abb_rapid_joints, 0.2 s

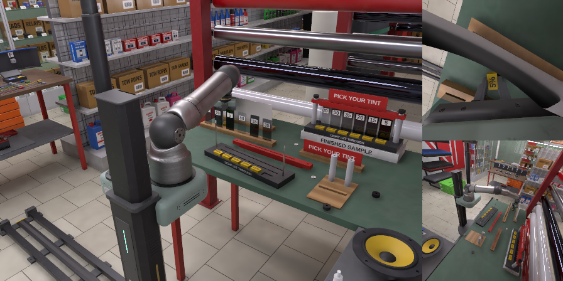R joints -1 74 49 55 -51 69 11, 680 255 18, -1 0 -100, 54 -84 -1, 21. Torso joints 564. Base. Camera -654 -767 715, 69 58 -43, 63 -78 -4
MoveAbsJ [-1.5,73.8,49.5,55.4,-51.0,69.3,10.7], vmax, fine, tool0;
g_MoveTo 20.8;
Set_torso [564.5];
Set_base [0.0,0.0,0.0];

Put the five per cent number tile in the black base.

g_MoveTo 0.0;
